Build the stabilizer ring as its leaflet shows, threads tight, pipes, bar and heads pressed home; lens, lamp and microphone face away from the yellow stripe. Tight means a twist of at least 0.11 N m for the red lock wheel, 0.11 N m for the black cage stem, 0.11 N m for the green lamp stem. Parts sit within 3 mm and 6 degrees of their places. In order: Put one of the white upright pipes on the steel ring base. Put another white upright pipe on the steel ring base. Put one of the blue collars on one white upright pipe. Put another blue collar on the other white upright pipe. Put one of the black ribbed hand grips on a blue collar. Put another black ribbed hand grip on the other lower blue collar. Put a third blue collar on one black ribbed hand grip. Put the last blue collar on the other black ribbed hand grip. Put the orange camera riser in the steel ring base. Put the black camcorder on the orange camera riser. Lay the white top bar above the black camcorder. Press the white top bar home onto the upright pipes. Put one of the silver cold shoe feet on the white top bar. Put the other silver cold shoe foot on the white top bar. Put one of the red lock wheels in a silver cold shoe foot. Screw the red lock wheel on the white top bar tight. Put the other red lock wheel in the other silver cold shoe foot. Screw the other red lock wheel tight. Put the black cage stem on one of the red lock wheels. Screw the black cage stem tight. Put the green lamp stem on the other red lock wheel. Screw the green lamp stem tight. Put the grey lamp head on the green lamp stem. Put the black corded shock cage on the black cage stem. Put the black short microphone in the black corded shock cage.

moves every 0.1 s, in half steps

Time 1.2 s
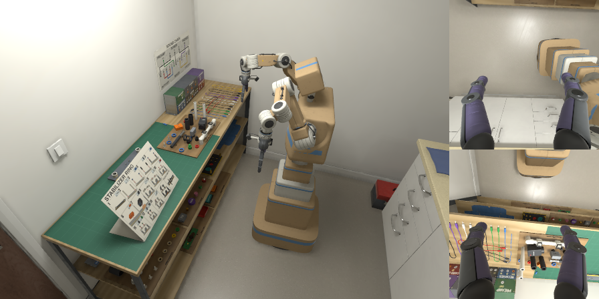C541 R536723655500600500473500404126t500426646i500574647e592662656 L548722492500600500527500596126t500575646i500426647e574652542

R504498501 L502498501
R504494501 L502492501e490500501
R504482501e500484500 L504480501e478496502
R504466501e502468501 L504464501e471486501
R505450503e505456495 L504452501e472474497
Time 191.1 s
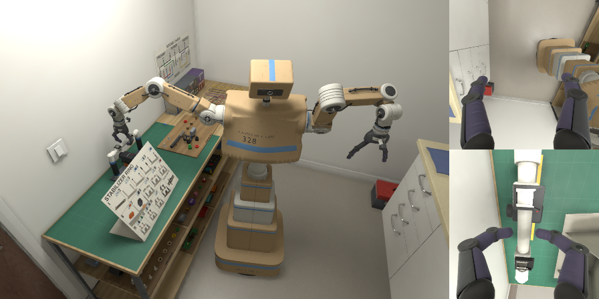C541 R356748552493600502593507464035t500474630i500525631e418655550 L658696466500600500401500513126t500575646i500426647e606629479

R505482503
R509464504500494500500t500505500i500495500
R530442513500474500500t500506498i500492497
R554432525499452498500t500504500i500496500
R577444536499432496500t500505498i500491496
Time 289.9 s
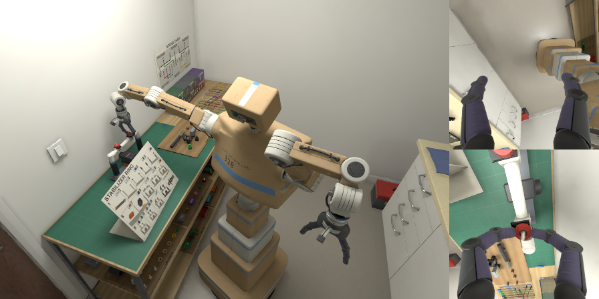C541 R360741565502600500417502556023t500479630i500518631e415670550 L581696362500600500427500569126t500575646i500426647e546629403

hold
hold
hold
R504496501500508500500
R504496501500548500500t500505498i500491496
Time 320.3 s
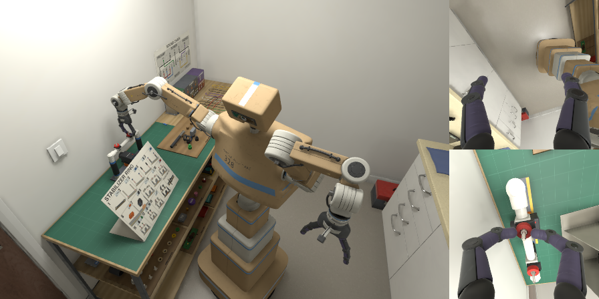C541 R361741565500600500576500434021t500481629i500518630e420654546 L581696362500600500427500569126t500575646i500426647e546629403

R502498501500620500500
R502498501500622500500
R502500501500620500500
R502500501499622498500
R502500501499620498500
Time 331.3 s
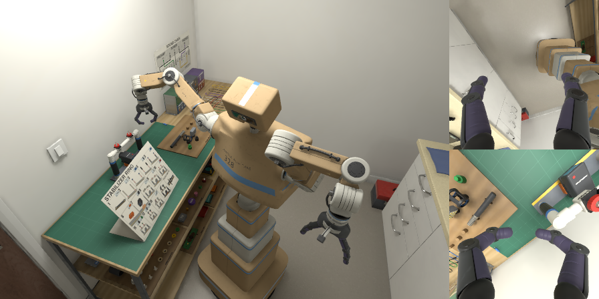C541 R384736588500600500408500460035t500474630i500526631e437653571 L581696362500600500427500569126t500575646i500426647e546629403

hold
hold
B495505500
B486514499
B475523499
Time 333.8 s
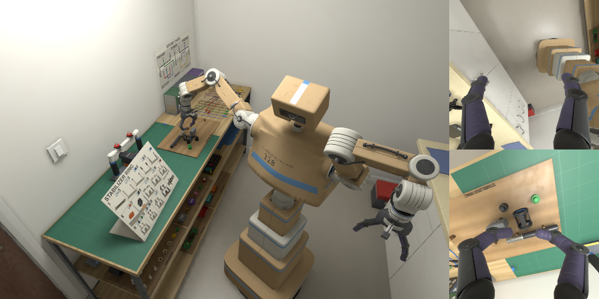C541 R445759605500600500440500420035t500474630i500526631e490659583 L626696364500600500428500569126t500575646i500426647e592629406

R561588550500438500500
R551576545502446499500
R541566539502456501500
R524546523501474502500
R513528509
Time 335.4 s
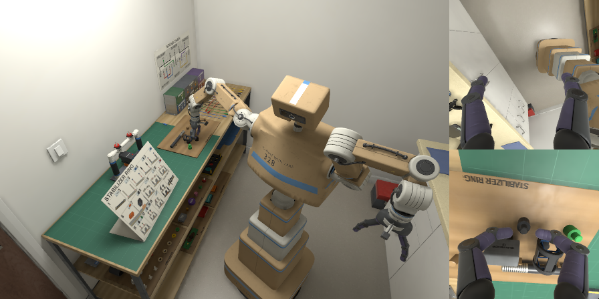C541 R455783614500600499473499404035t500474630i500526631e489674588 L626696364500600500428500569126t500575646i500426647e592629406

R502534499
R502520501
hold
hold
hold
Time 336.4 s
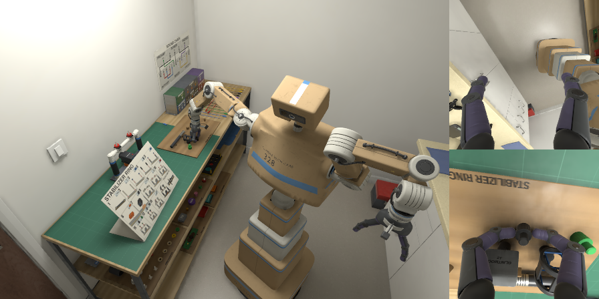C541 R455789614500600500473500404024t500479630i500520631e487678587 L626696364500600500428500569126t500575646i500426647e592629406

Ri500495500
Rt500503500i500495500
Rt500499500i500498499
Rt500501499i500496498
Rt500503498i500493496
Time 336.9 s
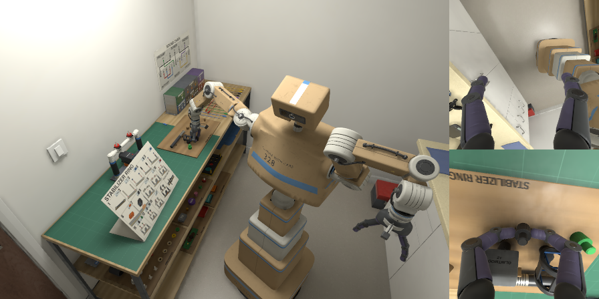C541 R455789614500600500473500404021t500479630i500516630e487678587 L626696364500600500428500569126t500575646i500426647e592629406

Rt500505497
Rt500506498i500492497
hold
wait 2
Ri500492496
R504496501
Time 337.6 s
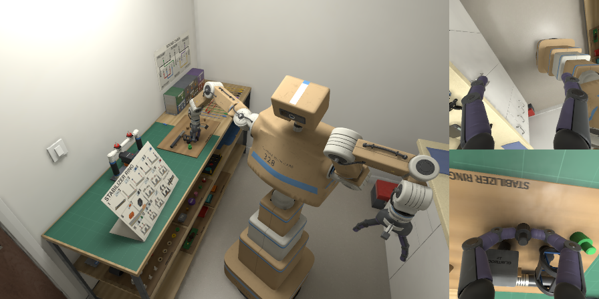C541 R455789614500600500473500404019t500481630i500516630e487678587 L626696364500600500428500569126t500575646i500426647e592629406

hold
hold
hold
R504482499500498500500
R504462499500492500500
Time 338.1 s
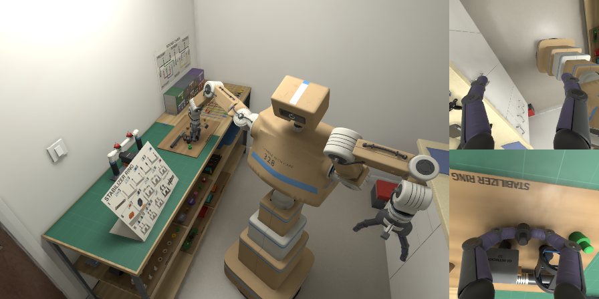C541 R455787615500600500474500403019t500481630i500516630e488677587 L626696364500600500428500569126t500575646i500426647e592629406

R504434499501466502500
R504412499500436500500
R502400499500416500500
R502398501500408500500
R502398499500404500500
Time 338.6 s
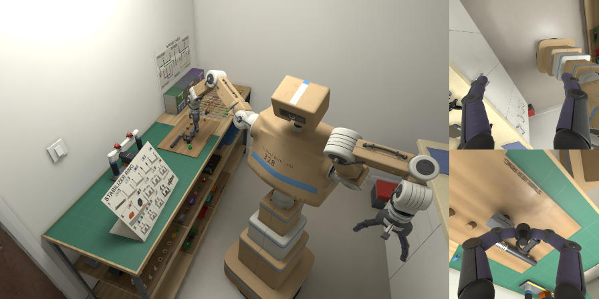C541 R455765615499600501536501407019t500481630i500516630e491660584 L626696364500600500428500569126t500575646i500426647e592629406

R502398501500402500500
R502400499498404501500
R504400499498406499500
R504400501500408500500
R504400501500406500500
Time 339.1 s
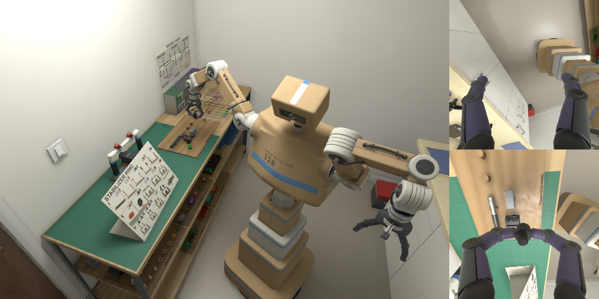C541 R455739614500600501594501466019t500481630i500516630e493643574 L626696364500600500428500569126t500575646i500426647e592629406

R504412501500418500500
R504428501498432501500
R502450501498452501500
R502468501498470501500 L502498501
R502482501500486500500
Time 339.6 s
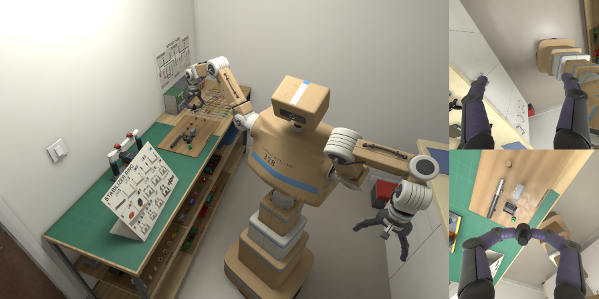C541 R455725615500600500599500512019t500481630i500516630e494637568 L626696364500600500428500569126t500575646i500426647e592629406

hold
hold
hold
B502499500
B508496500
B517492500
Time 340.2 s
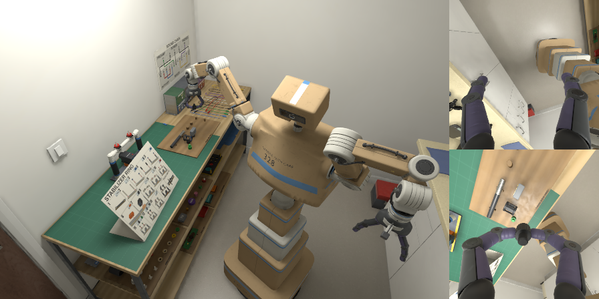C541 R454725614499600500599501513019t500481630i500516630e493636567 L626696364500600500428500569126t500575646i500426647e591629405

B526487501
B535483501
B542480501
B547478501
B549476501
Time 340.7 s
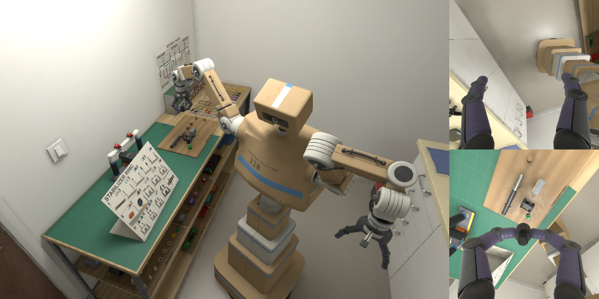C541 R434725607500600500599500513019t500481630i500516630e473636559 L606696357500600500428500569126t500575646i500426647e571629398

B549476501
B550475501
B547477501
B542480501
B535483501
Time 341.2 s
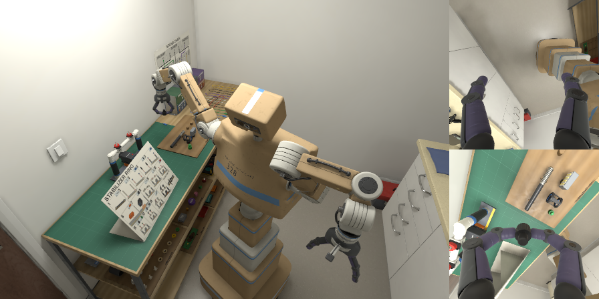C541 R408726597500600500599500513019t500481630i500516630e448636550 L581696348500600500427500569126t500575646i500426647e547629389

B527487501
B517492501
hold
hold
hold
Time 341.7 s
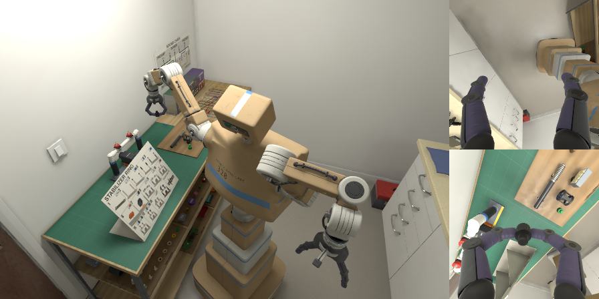C541 R400725593500600500599500513019t500481630i500516630e440636547 L573696345500600500427500569126t500575646i500426647e539629386

R490498486500486500500
R472500470500466500500
R451498447500440500500
R438498427501418502500
R431498419501406502500
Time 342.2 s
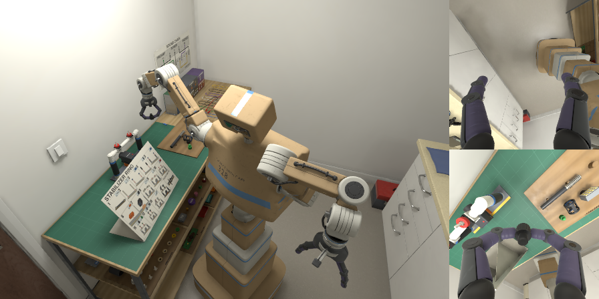C541 R391726584500600500587500549019t500481630i500516630e435636541 L573696345500600500427500569126t500575646i500426647e539629386

R426498414501398502500
R424498414498400501500
R422500413498398501500
R424500416499400502500
R426498416499400502500
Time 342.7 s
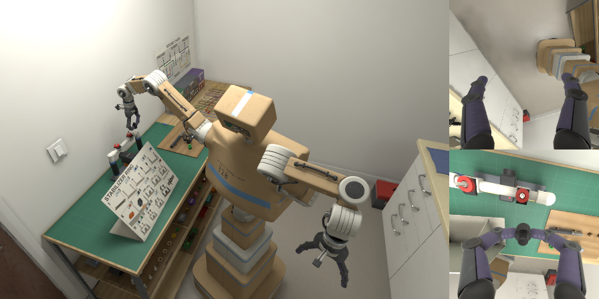C541 R371726561500600500515500599019t500481630i500516630e423640529 L573696345500600500427500569126t500575646i500426647e539629386

R424496414499400502500
R426498416498402501500
R435500426498412501500
R447502439499428502500
R468508463497454503500
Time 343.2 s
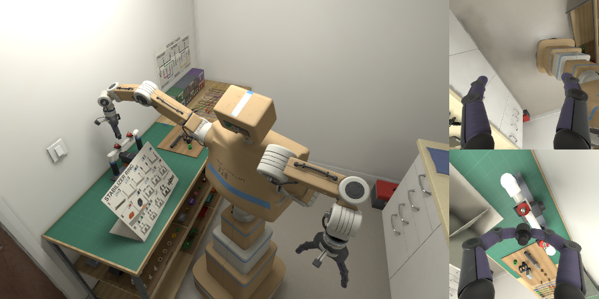C541 R354727543501600500443500582019t500481630i500516630e413650523 L573696345500600500427500569126t500575646i500426647e539629386

R485514483499478502500
R499510496
R502502499
hold
hold
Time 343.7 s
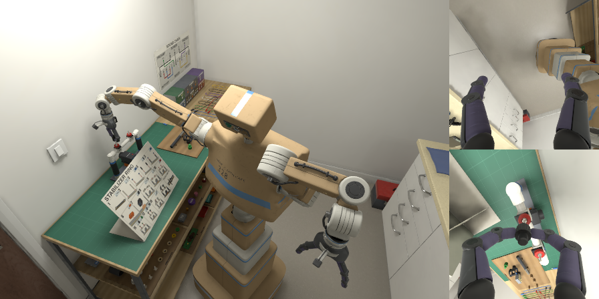C541 R351730539500600499431500572019t500481630i500516630e412653523 L574696345500600500427500569126t500575646i500426647e539629386

R504496499498500501500
hold
hold
R504496501
R504498501
R502506501
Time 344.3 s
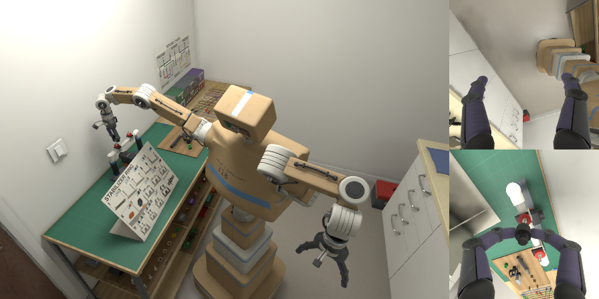C541 R351730539500600499431501572019t500481630i500516630e412653523 L574696345500600500427500569126t500575646i500426647e539629386

R501514502
R501516502
R502514499
R504512499
R504512499
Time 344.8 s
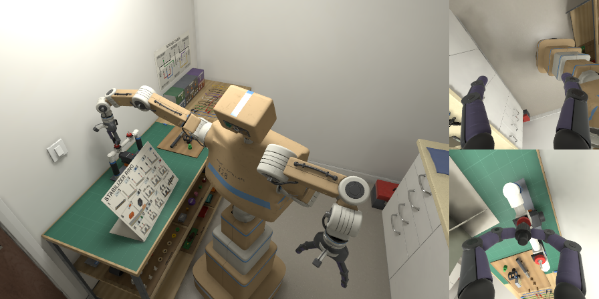C541 R350735539500600499431501572019t500481630i500516630e410655523 L574696345500600500427500569126t500575646i500426647e539629386

R504512501
R504512499
hold
hold
R504496499
hold
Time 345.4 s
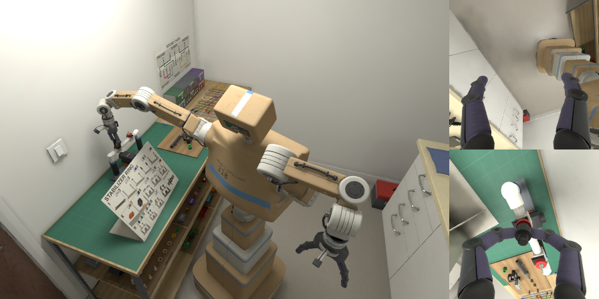C541 R350737539500600499431501572019t500481630i500516630e410657523 L574696345500600500427500569126t500575646i500426647e539629386

R504496499500508500500
R504496499500546500500t500506497
R504496499500590500500
R504496499501614502500
R504496499501618502500i500491496
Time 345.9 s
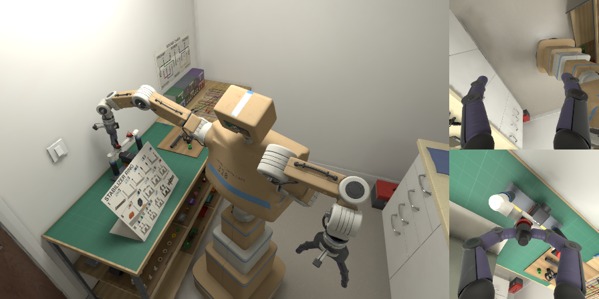C541 R350737539499600499486501599018t500481629i500516630e411654522 L574696345500600500427500569126t500575646i500426647e539629386

R504496499500618500500
R502496499500620500500
R502496499500618500500
R501496498500618500500
R501496498500618500500
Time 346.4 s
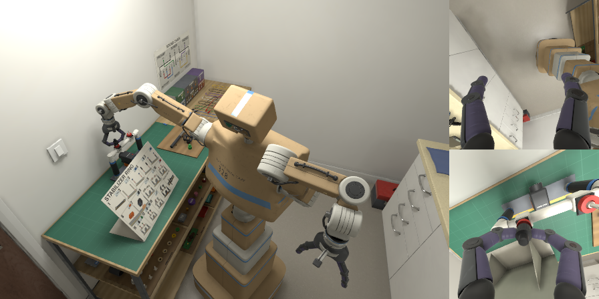C541 R350737539499600500579501561018t500482629i500517630e412652524 L574696345500600500427500569126t500575646i500426647e539629386

R502496499500620500500
R502496499500618500500
R502496499500620500500
R502496499500618500500
R500496500500618500500
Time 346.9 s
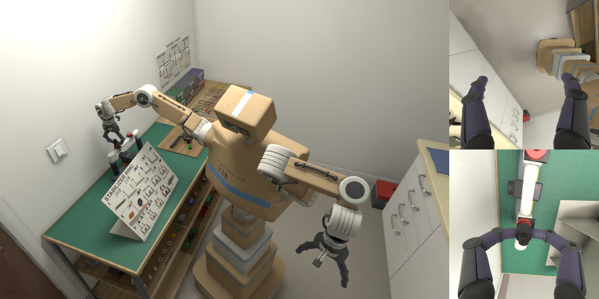C541 R350737539499600501592501462018t500482629i500517630e412653525 L574696345500600500427500569126t500575646i500426647e539629386

R500496500500620500500
R502496499500618500500
R502496499498620501500
R502496499498618501500
R502496501500618500500
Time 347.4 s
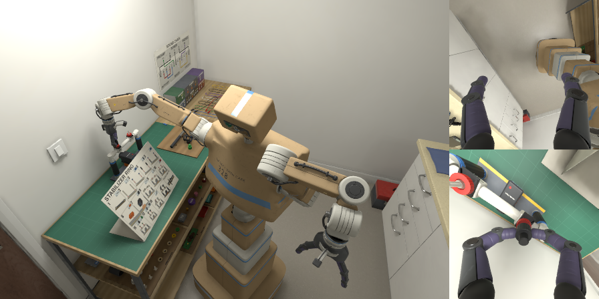C541 R350737539500600500523500403018t500482629i500517630e410658526 L574696345500600500427500569126t500575646i500426647e539629386

R502496501500620500500
R502496499500620500500
R502496499500620500500
R502496501500618500500
R504496501500610500500
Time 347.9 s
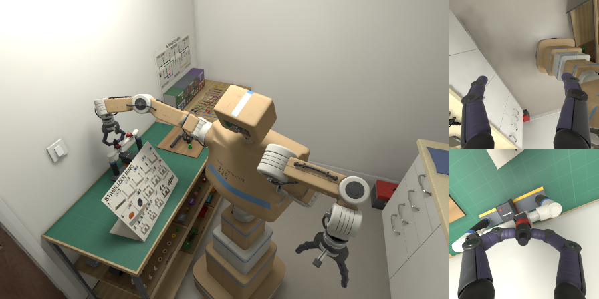C541 R350737539500600500427500432018t500481629i500516630e407663525 L574696345500600500427500569126t500575646i500426647e539629386

R504496501500572500500
R504498499500530500500
hold
R504496501
hold
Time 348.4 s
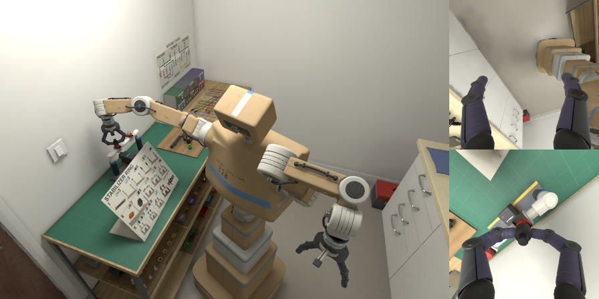C541 R350737539500600500409500458018t500481629i500516630e406665523 L574696345500600500427500569126t500575646i500426647e539629386

Rt500504498i500493497
Rt500501499i500498499
Rt500499500i500501500
Rt500497500i500503500
Rt500496500i500505500
Ri500504500
Rt500499500i500504500
hold
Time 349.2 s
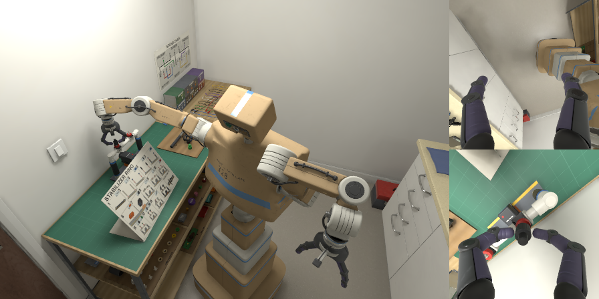C541 R350737539500600500409500458028t500476629i500521631e406665523 L574696345500600500427500569126t500575646i500426647e539629386

R504496499500492500500
R504496499500452500500
R506496498500408500500
R506496500500384500500
R504496501500378500500
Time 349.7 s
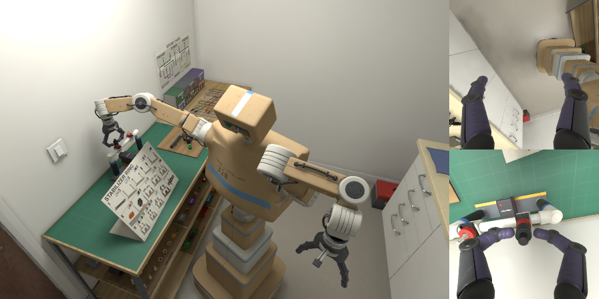C541 R350737539500600500454500411029t500477630i500522631e408662525 L574696345500600500427500569126t500575646i500426647e539629386

R504496499501380502500
R504496499499378502500
R504496501500378500500
R504496501500380500500
R502496499501378502500
